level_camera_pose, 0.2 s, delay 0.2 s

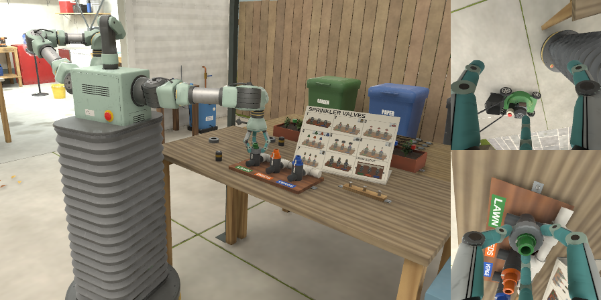R 148 548 1635, 0 100 0, 83 0 56, 52, tips 0 -34 146, 30 18 146, -30 17 146. L -657 331 2013, 0 100 0, 88 0 -47, 142, tips 0 82 147, 71 -41 147, -71 -41 147. Base. Camera 644, 1 32 95, 100 -2 0
R537637659500600500583500556052t500500500i500500500m500500500 L336583753500600500588500453142t500500500i500500500m500500500 B500500500

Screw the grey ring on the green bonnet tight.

R537637659500600500598500519036t500525490i470481485m530483485
